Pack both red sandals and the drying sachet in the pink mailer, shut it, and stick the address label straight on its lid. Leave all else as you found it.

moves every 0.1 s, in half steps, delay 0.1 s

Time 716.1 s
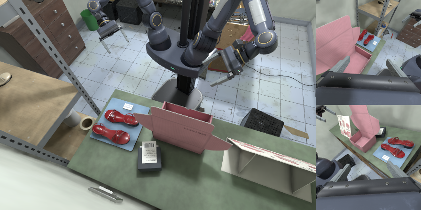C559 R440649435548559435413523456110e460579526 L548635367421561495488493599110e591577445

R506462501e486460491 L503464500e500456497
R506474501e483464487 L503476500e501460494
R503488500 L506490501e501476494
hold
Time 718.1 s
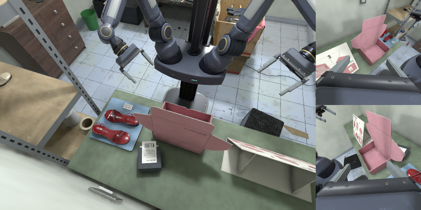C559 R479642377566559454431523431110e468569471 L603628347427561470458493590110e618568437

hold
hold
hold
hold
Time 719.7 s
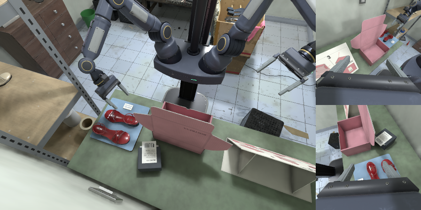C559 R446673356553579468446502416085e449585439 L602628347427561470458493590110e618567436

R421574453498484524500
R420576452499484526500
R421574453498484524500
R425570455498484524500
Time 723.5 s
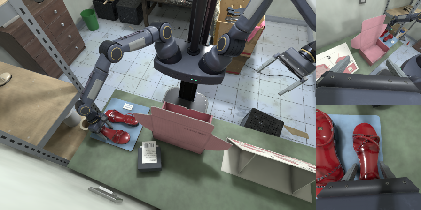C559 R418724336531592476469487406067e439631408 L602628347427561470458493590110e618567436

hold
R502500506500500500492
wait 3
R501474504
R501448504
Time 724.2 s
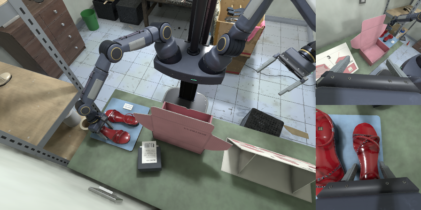C559 R418724336531592477469487406067e439631408 L602628347427561470458493590110e618568436

R500420503
R502414506
R504404509
R513412521499500498500
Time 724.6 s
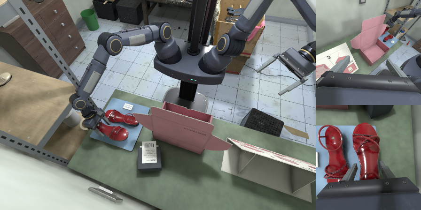C559 R418708336531592476469487406067e441621410 L602628347427561470458493590110e618567436

R525424541497500500500
R542440564
R554464582497502500500
R561480594497502500500
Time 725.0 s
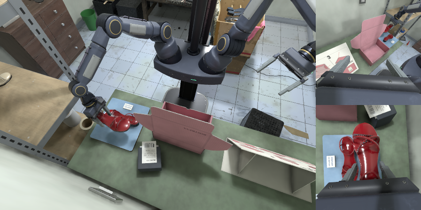C559 R424694345531592475468485406067e444604419 L602628347427561470458493590110e618567436

R566488598
R566490598498500501500
R566490593498500501500
R569490591497502500500
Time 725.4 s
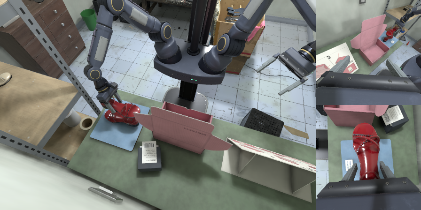C559 R438691364529592473467483407067e448588434 L602628347427561470458493590110e618567436

R577492585
R585494572497502500500
R595496552
R605500532497500500500
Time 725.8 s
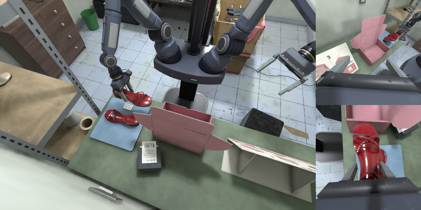C559 R454689379529591470466481408067e455578447 L602628347427561470458493590110e618567436

R608504503497500500500
R607508477
R597510454498500501500
R593512437497500500500
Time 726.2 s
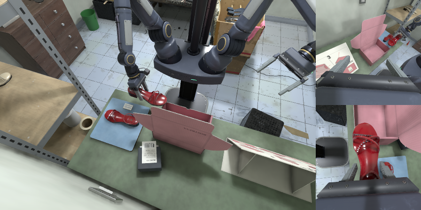C559 R476690378528591469466480408067e461575448 L602628347427561470458493590110e618567436

R586512428497502500500
R581512424497502500500
R579512422
R578512421497500500500
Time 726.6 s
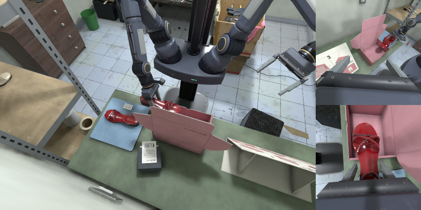C559 R493693363527591468465478409067e468576433 L602628347427561470458493590110e618568436

R577512422496500501500
R575512423e557536422
R576512425e560540426
R568512431497502500500e559540435
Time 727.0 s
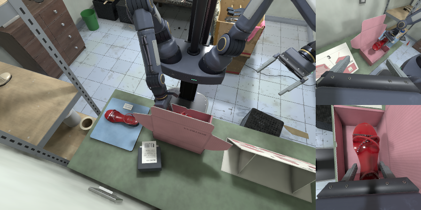C559 R509696346527590467465477409067e480581418 L602628347427561470458493590110e618567436

R554508446e547536449
R537504463 L498500504
R517502483
hold
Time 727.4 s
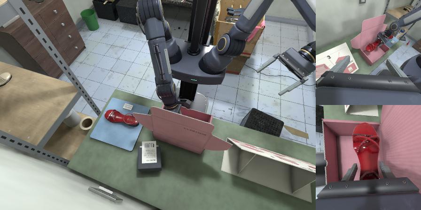C559 R520697335527590466464476410067e491586409 L602628347427561470458493590110e618567437

hold
hold
hold
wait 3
R497526500500500500490
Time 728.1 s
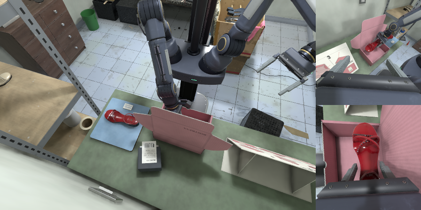C559 R520697335527590466464476410067e491586409 L602628347427561470458493590110e618567436

R495552494
R494572492
R494572492
R495574496500502500500
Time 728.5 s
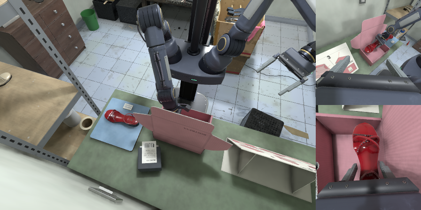C559 R519706333527590466464476410067e490592403 L602628347427561470458493590110e618568436

R496568498
R497556500
R497544500
R498534501
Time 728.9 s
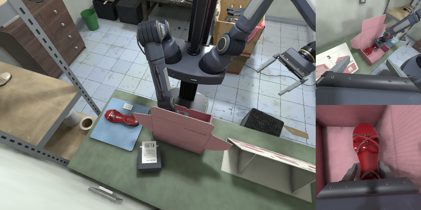C559 R519720332526590466464477410067e489602396 L602628347427561470458493590110e618568437

R500530503498500501510
R500516503
R498506504500500500500
hold
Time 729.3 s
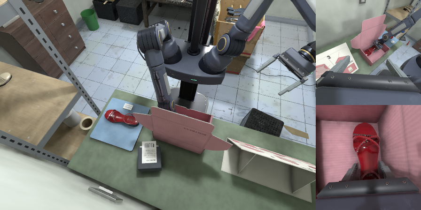C559 R519726332526590466464476410067e489606393 L602628347427561470458493590110e618568437

hold
hold
R500502503
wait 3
R494480512
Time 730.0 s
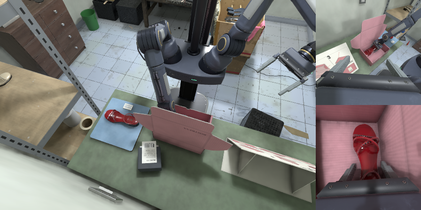C559 R519726331526590466464476410077e488606393 L602628347427561470458493590110e618567436

R487458519
R483442525
R485442523
R493432520
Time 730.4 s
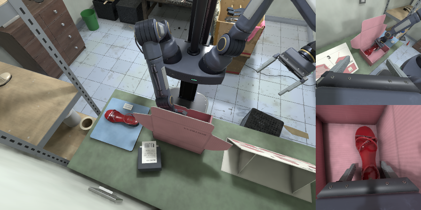C559 R516717335526590466464476410077e487600397 L602628347427561470458493590110e618567437

R497424517500500500508
R489418523502500499500
R471426531503498498500
R441448541505498496500
